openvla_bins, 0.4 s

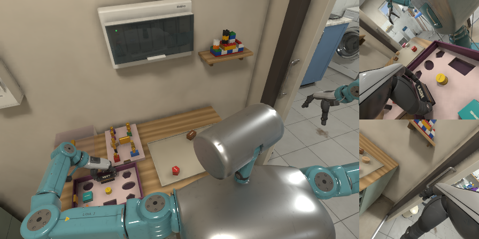R 574 -26 862, 3 75 66, -19 -65 74, 96, tips 15 -12 123, 21 106 124, 4 106 125. L -328 258 906, 4 75 67, -95 24 -22, 36, tips 15 -12 124, 15 -80 126, 6 -45 63. Base. Camera 826, -3 -75 -66

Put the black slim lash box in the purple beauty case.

128 128 128 128 128 128 255 128 128 128 128 128 128 128 128 128 128 134 134 128 128 128 54 128 128 128 128 128 128 128 128 128 128 128 128
